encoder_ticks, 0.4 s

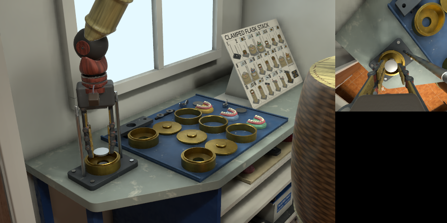R joints -28 48 30 69 0 32 61, 617 309 79, 1 0 -100, -56 -83 -1, 40. Torso joints 444. Base. Camera -200 819 568, 68 -63 -38, -69 -73 -3
1733,2591,2386,2838,2049,2416,2747,40,444,0,0,2048

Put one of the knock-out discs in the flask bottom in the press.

1736,2591,2386,2838,2049,2416,2745,31,444,0,0,2048
